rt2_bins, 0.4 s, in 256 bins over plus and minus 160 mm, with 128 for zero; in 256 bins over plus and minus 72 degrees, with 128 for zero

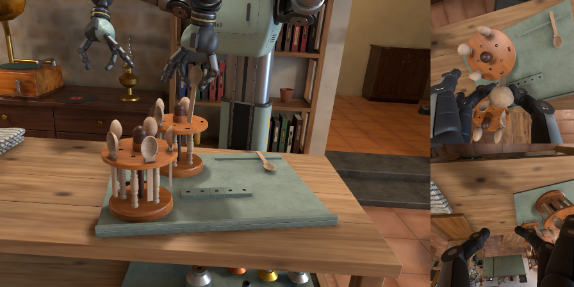R 521 -297 282, 38 20 -90, -41 91 2, 44, tips 0 -32 144, 23 103 129, 0 30 147, -23 103 129. L 588 83 284, -9 -15 -99, -13 98 -13, 17, tips 0 18 144, 23 -78 145, 0 -17 146, -23 -77 145. Base. Camera 1376 484 451, -86 -36 -35, -41 91 6

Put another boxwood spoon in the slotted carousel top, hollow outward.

0 128 128 128 128 128 128 166 128 128 128 128 128 128 128 128 128 128 128 128 132 119 128 134 136 180 250 128 128 128 128 128 128 128 128 128 128 128 128 128 128 128
